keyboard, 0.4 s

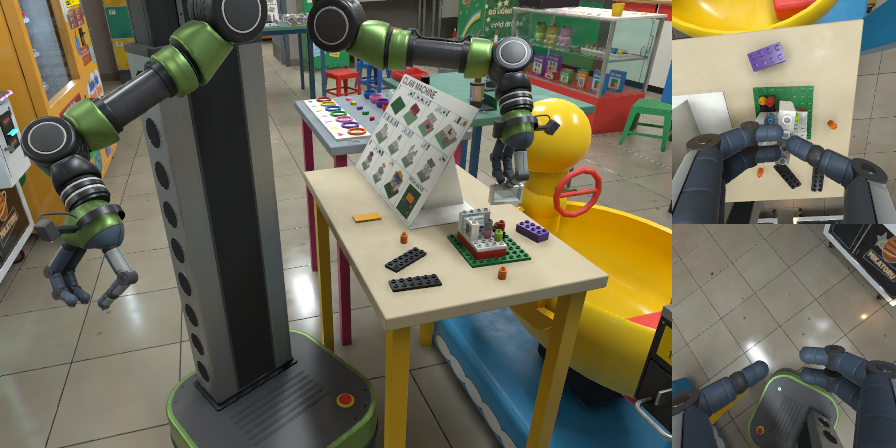R -367 422 575, -9 91 -41, -95 4 30, 30, tips 0 -24 130, 12 23 131, -12 23 131. L 329 398 908, 0 100 1, 7 1 -100, 3, tips 0 11 130, 12 -9 130, -12 -9 130. Base. Camera 542, -2 46 89, 100 3 0

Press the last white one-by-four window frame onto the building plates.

L> a23 f20 s29 k2 q4 x3
